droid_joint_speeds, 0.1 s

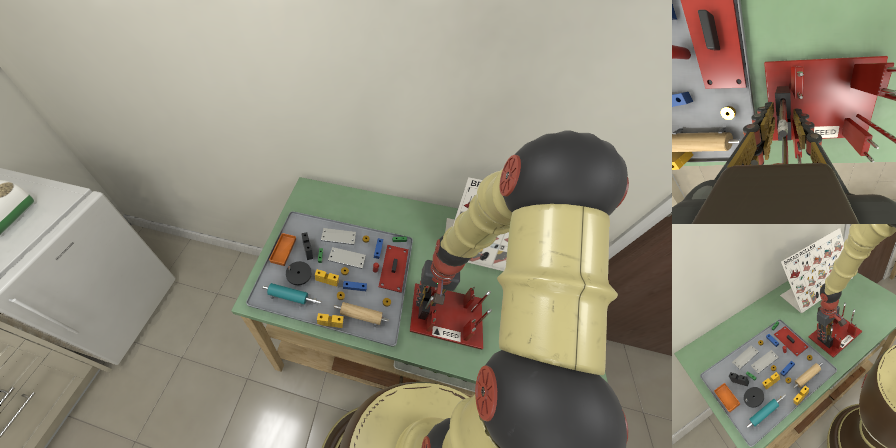R joints 17 13 41 108 0 18 2, 440 -123 79, -1 0 -100, -31 -95 0, 31. Torso joints 349. Base. Camera 54 185 974, 61 -4 -79, -6 -100 0

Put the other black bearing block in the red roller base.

[-0.01, -0.37, -0.20, 0.18, 0.01, 0.39, 0.00, 0.76, 0.000, 0.000, 0.000, 0.00]
